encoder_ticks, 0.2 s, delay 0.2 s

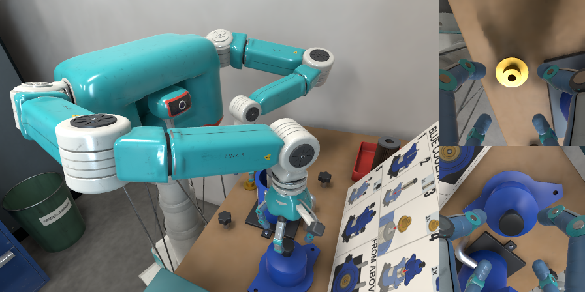R joints 94 22 -87 67 99 -79 -136, 521 -35 144, 0 0 -100, -96 -30 0, 71, tips 0 -42 122, 42 0 123, 0 42 123, -42 0 123. L joints 69 44 -84 135 -112 84 153, 268 139 68, 0 0 -100, 67 74 0, 71, tips 0 42 122, 43 0 123, 0 -42 123, -42 0 123. Torso joints 424. Base. Camera 713 -342 596, -64 54 -54, 69 71 -12
3112,2303,1058,2807,3170,1154,504,71,0,-42,122,42,0,123,0,42,123,-42,0,123,2836,2554,1089,3581,775,3003,3787,71,0,42,122,43,0,123,0,-42,123,-42,0,123,424,0,0,2048

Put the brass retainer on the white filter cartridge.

3112,2303,1058,2807,3170,1154,504,71,0,-42,123,42,0,123,0,42,123,-43,0,123,2830,2553,1085,3577,766,3000,3784,71,0,42,122,42,0,123,0,-43,123,-43,0,123,424,0,0,2048
